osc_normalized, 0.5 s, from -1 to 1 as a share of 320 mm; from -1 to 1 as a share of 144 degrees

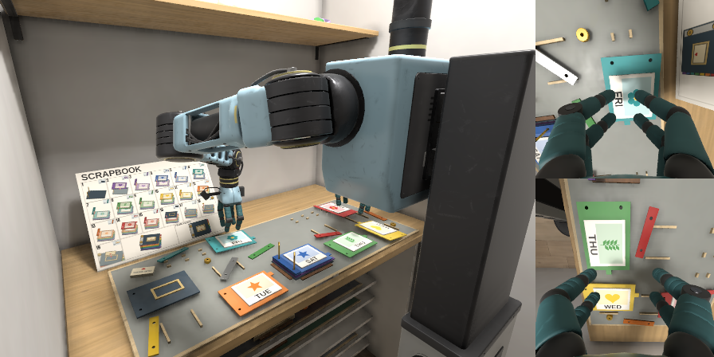R 326 -241 127, 0 0 -100, 100 3 0, 72, tips 19 -44 131, 19 44 131, -19 44 131, -19 -44 131. L 523 122 84, 0 2 -100, 99 -16 0, 24, tips 19 20 131, 19 -20 131, -19 -20 132, -19 20 131. Base. Camera -256 521 501, 78 -55 -29, -58 -81 -1

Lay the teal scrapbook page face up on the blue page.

[0.000, 0.000, 0.000, 0.000, 0.000, 0.000, -0.30, 0.000, 0.000, 0.000, 0.000, 0.000, 0.000, 0.000, 0.000, 0.000, 0.000, 0.000, 0.000, 0.006, 0.003, -0.007, 0.002, 0.001, 0.004, 0.56, 0.000, 0.000, 0.000, 0.000, 0.000, 0.000, 0.000, 0.000, 0.000, 0.000, 0.000, 0.000, 0.000, 0.000, 0.000]
